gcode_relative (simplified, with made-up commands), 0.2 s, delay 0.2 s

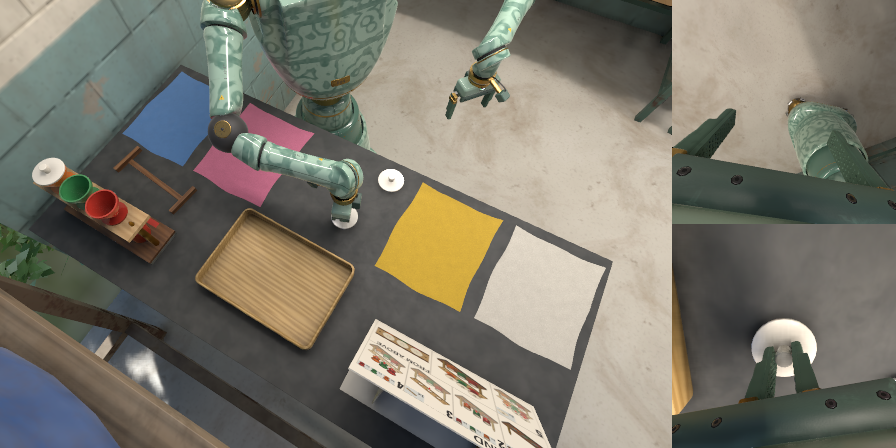R 509 -128 29, 0 0 -100, -86 51 1, 19. L 343 333 85, 0 0 -100, 0 -100 0, 110. Base. Camera 935 -290 1035, -37 12 -92, 35 93 -2

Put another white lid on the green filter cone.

T1 G91 G1 X-2.6 Y-6.9 Z36.6 A0.0 B0.0 C0.0 S16.3
